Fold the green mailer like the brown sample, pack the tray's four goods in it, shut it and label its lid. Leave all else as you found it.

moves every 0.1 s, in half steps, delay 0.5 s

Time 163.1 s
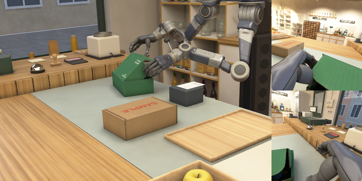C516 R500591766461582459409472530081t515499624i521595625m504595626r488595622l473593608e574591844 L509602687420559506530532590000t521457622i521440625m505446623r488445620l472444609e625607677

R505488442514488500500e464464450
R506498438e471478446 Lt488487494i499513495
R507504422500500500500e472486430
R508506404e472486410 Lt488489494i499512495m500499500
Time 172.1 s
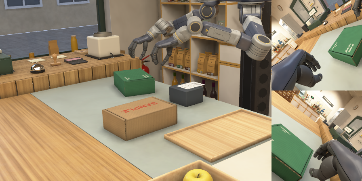C516 R496595749468593485415464461030t515523625i521568626m504568626r487569622l473569609e553569840 L524585656475597506594526478013t515467624i521439625m504439625r487439622l472437610e634570637

R503498503t500498501i500501501
hold
hold
L503498503
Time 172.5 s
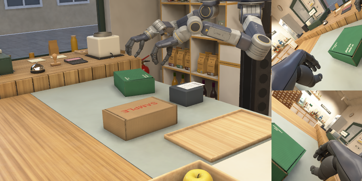C516 R492593756462591481419458459021t515529624i521565625m504565625r487566622l473568609e561570850 L524585656475597506594526478013t515467624i521439625m504439625r487439622l472437610e633570637

hold
hold
hold
B500498507
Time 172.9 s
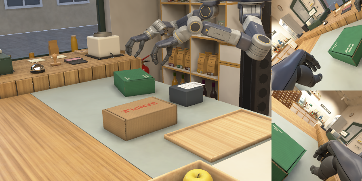C516 R492593756462591481419458460023t515528624i521566626m504566625r488566622l473568609e561570850 L524585656475597506594526478013t515467624i521439625m504439625r487439622l472437610e633570637

B500494520
B500489537
B500485551
B501482561
B501480566
B501480567
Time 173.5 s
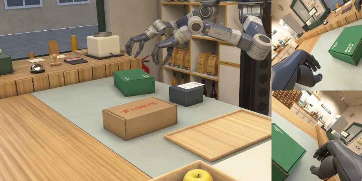C516 R492593754463591481419458458023t515528624i521566626m504566625r487566622l473568609e560570849 L526585655475597506594526479013t515467624i521439625m504439625r487439622l472437610e634570637

B501482563
B501484555
B500487544
B500492529
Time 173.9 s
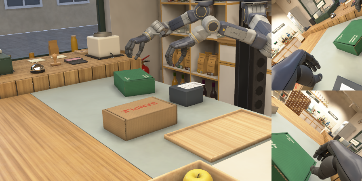C516 R493593735466591475427458446023t515528624i521566626m504566625r487566622l473568609e546570841 L542585643474597501596526495013t515467624i521439625m504439625r487439622l472437610e650570642

B500497513
hold
hold
hold
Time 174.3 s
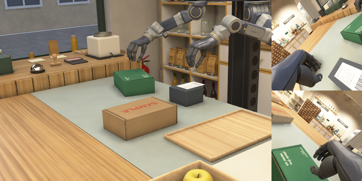C516 R497593714471591469438458434023t515528624i521566626m504566625r487566622l473568609e529570828 L563585633474597497596526513013t515467624i521439625m504439625r487439622l472437610e670570652

hold
hold
R493498531503498497500t500505500i500495500m500495500r500495500l500495500 L510510534489486503500t500505500i500495500m500495500r500495500l500495500
R484498561508494494500 L516524565475472507500e540528524
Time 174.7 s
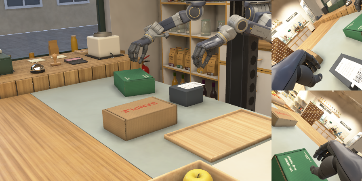C516 R499593710473591468441458431023t515528624i521566626m504566625r487566622l473568609e525570823 L567585631475597496595526516013t515467624i521439625m504439625r487439622l472437610e675570656

R481496576510494493500m500495500 L518524580472468509500
R483498574510494493500t500504499i500496499m500499500 L517520579472468509500
R481500570510494493500t500501500i500499500m500499500e513448556 L517524573472466509500
R480500569510494493500 L514524570472466509500e476572549
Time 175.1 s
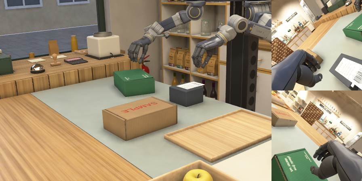C516 R499593711473591468441458431023t515528624i521566626m504566625r488566622l473568609e525570823 L567585631475597494595526517013t515467624i521439625m504439625r487439622l472437610e675570656

R480498569510494493500i500501500 L515524569472468509500e470552538
R481498570510494493500 L516524570471466508500e460552540
R483498571510494493500 L517526573471464508500e448558550
R485498563510494493500 L513522565475470507500
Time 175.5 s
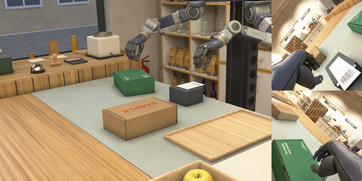C516 R495593727479594474442466426012t515534624i521560625m504561625r488561622l473563609e528563837 L571591647473591468587537533023t515472624i521434625m504435625r487434622l472432610e681580663

R493500534 L508512535486484503500
hold
hold
hold
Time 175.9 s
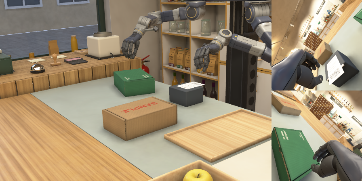C516 R490593742485597480444475421012t515533624i521560625m504561625r488561622l473563609e532551848 L574596662478580444574551544023t515472624i521434625m504434625r487434622l472432610e675595673

hold
hold
R503498500 L504500498
R504500498
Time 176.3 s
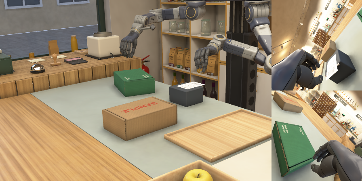C516 R488594749488598483445479419012t515533624i521560625m504561625r488561622l473563609e535547853 L575598668482574435567557547023t515472624i521434625m504434625r487434622l472432610e669601679

hold
hold
hold
L501528499486498517500
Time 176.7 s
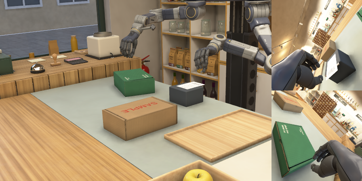C516 R488594749488598483445479419012t515533624i521560625m504561625r488561622l473563609e535547853 L575598668483574435568557547023t515472624i521434625m504434625r487434622l472432610e669601679

L503560497477498533500
L504572498474500539500
L492556485483502527500
L476536467
L473518461499500501500
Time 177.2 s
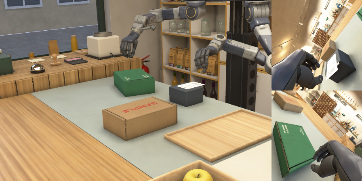C516 R489594748488598483445479419012t515533624i521560625m504561625r488561622l473563609e535548853 L576598668483574435568557547023t515472624i521434625m504434625r487434622l472432610e669601679

L479506470t500497500i500501500m500502500r500502500l500503500
L491500483t500494500i500504500m500504500r500505500l500506500
hold
Lt500495500i500504500m500504500r500505500l500506500
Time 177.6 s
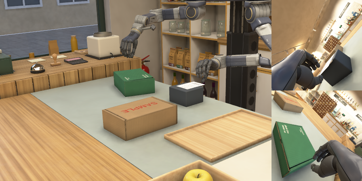C516 R489594748488598483445479419012t515533624i521560625m504561625r488561622l473563609e535548853 L574611666467556424551578535023t515472624i521434625m504434625r487434622l472432610e676599678

L503498500t500496500i500504500m500504500r500505500l500506500
Lt500496500i500504500m500504500r500505500l500506500
Lt500496500i500504500m500504500r500505500l501506500
Lt500495500i500504500m500504500r500505500l501505500
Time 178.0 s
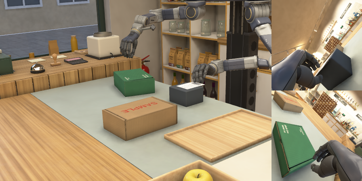C516 R488594748488598483445479419012t515533624i521560625m504561625r488561622l473563609e535548852 L570613659467555423551579535019t515470624i521435625m504436625r487436622l472435610e674599678

Lt500495500i500501500m500505500r500505500
Lt500494500i500499500m500505500r500504500
Lt501496499m500505500
R501498499 Lt501495498i500505499m501500499r500502500
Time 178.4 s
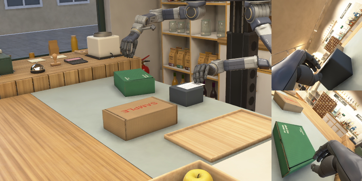C516 R489594748488598483445479419012t515533624i521560625m504561625r488561622l473563609e535548853 L570613659467555424551579535008t515464624i521441625m504441625r487442622l472442610e674599678

Lt502490496i500507498m501501498
Lt502486495i500508498m501502498
Lt502488496
Lt501490497m500504499
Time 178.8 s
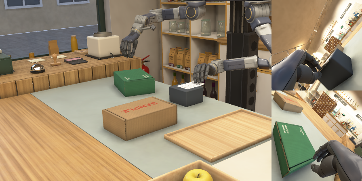C516 R489594749488598483445479419012t515533624i521560625m504561625r488561622l473563609e535548852 L570613659467555423551579535003t514461625i521441626m504446625r487448622l473447610e674599678

Lt501492497i499508497m500504498
hold
hold
L500494500
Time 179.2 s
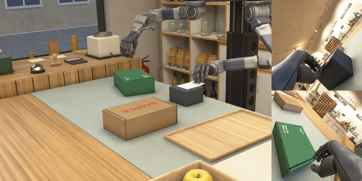C516 R489594748488598483445479419012t515533624i521560625m504561625r488561622l473563609e535548852 L570613659467555423551579535000t515458624i521442626m504445625r487449622l473447610e674599678

L501482501
L503470503
L504458504
L504448504
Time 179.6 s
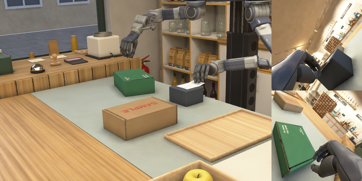C516 R488594748488598483445479419012t515533624i521560625m504561625r488561622l473563609e535548852 L570613659467555423551579535000t515458624i521443625m504445625r487450622l473447610e674599678

L504440501t501496499i500503499m500502500e495492490
L503434497e491492489
L500436497e488498492
L493452504m500502499
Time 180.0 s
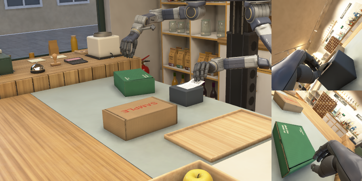C516 R488594748488598483445479419012t515533624i521560625m504561625r488561622l473563609e535548852 L569610659467555424551579535000t515457623i521444625m504446624r487449622l473447610e674599678

L485470513499502501500
L464482529499506501500
L444486549500508500500
L422490566500510500500e406512513
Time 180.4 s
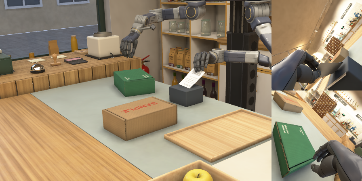C516 R488594748488598483445479419012t515533624i521560625m504561625r488561622l473563609e535547852 L570597659467555424551579535000t515457624i521445625m504446625r487449622l473447610e673597676

L409492577500512500500e391502511
L404492582499512501500e386492514
L402494587500514503500t501494498e387482518
L407494582501514501500t501493498i500504499m500503499r500501499e396474520
